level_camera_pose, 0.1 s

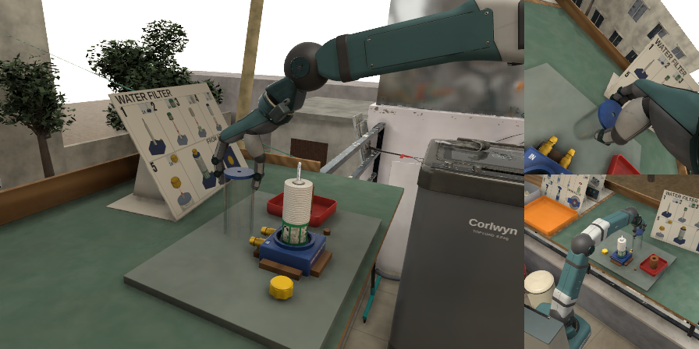R -35 221 618, 0 100 0, -89 0 45, 50, tips 15 14 124, 24 79 125, 6 79 125. Base. Camera 351, 1 32 95, 100 -4 0
R491555405500600500411500545050t500500500i500500500m500500500 B500500500

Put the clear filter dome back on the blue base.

R491548404500600500411500545035t502527495i498485498m499485496
